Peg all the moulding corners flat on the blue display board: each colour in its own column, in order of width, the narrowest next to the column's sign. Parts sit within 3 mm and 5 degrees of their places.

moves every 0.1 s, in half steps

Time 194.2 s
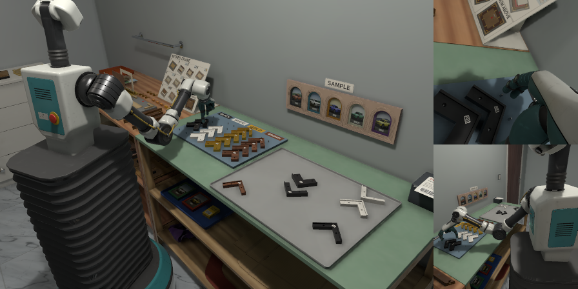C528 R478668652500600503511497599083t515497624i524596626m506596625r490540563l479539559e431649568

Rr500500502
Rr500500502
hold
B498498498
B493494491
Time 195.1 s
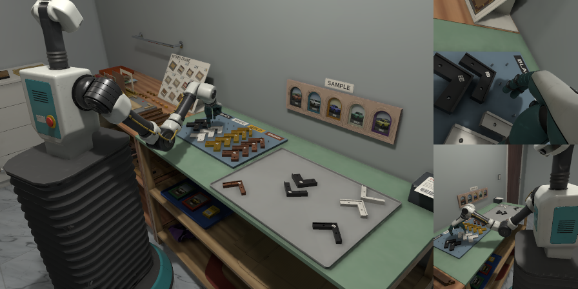C528 R489668631500600502519498598083t515498624i524596626m506596625r490540566l479539559e436649551

B462469451
B461468449
B462469450
B464471453
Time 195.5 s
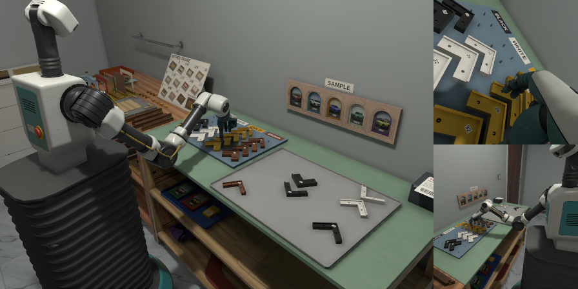C528 R504668590500600503533497594083t515498624i524596626m506596625r490540566l479539559e440649520

B468474458
B473478465
B480483473
B488489483
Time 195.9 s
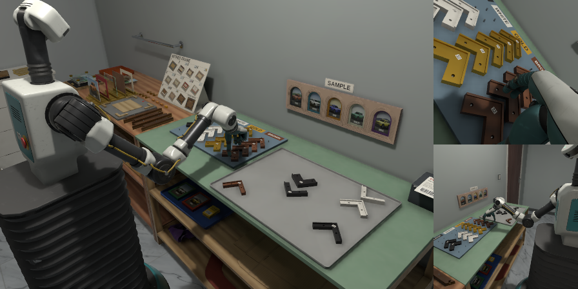C528 R512668560501600503543497590083t515498624i524596626m506596625r490540566l479539559e441649497

hold
hold
hold
hold
